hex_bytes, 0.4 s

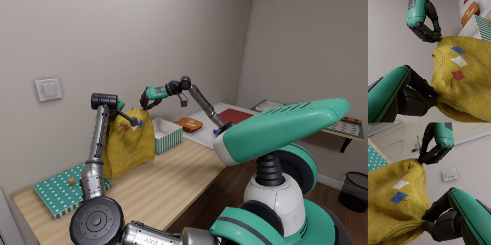R -165 319 871, -50 78 38, -83 -30 -47, 0, tips 16 38 124, 21 51 126, 5 50 126, -12 47 122, -27 49 110. L -280 317 723, -49 77 40, -26 31 -91, 0, tips 16 -41 124, 22 -53 127, 5 -50 125, -12 -46 122, -27 -49 110. Base. Camera 648, 2 41 91, 100 -5 0

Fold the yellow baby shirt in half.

7C48337FA7E27E380AFFF8008008008008008008008008008008008008008008007B67DF7F18167DF801FFF800800800800800800800800800800800800800800800800800800
